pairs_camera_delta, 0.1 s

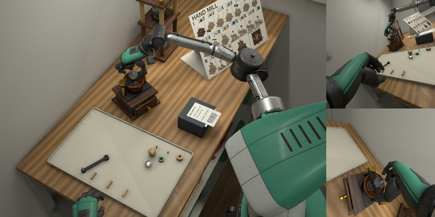R -123 -133 1378, -2 62 79, -99 -9 5, 27, tips 16 17 107, 16 76 108, 7 43 74, -10 41 65, -21 39 59. L -194 298 1092, 14 10 99, 21 97 -13, 16, tips 15 -32 124, 21 -62 125, 4 -62 125, -13 -63 122, -28 -65 109. Base. Camera 2004, -1 -63 -78

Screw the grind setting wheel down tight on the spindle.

R: position x=+1 y=+3 z=+4 grip=-1 thumb thumb_x=+0 thumb_y=+0 thumb_z=+0 index index_x=+0 index_y=+0 index_z=+0 middle middle_x=+0 middle_y=+0 middle_z=+0 ring ring_x=+0 ring_y=+0 ring_z=+0 little little_x=+0 little_y=+0 little_z=+1 | L: position x=+0 y=+0 z=+0 grip=+1 thumb thumb_x=+0 thumb_y=+0 thumb_z=+0 index index_x=+0 index_y=+0 index_z=+0 middle middle_x=+0 middle_y=-1 middle_z=+0 ring ring_x=+0 ring_y=-1 ring_z=+0 little little_x=+0 little_y=+1 little_z=+0 | base forward=+0 left=+0 turn_left=+0.0
